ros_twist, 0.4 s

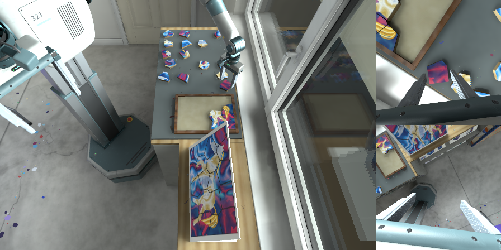R 458 -251 561, 0 0 -100, 0 -100 0, 128. L 604 507 45, 0 -1 -100, -98 18 0, 69. Base. Camera 905 -302 1004, -29 40 -87, 81 58 0

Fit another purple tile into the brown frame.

right_twist: {linear: {x: 0.000, y: 0.000, z: 0.000}, angular: {x: 0.00, y: 0.00, z: 0.00}}
right_gripper: {position: 0.128}
left_twist: {linear: {x: 0.001, y: -0.004, z: -0.001}, angular: {x: 0.00, y: 0.00, z: 0.00}}
left_gripper: {position: 0.069}
cmd_vel: {linear: {x: 0.000, y: 0.000}, angular: {z: 0.000}}
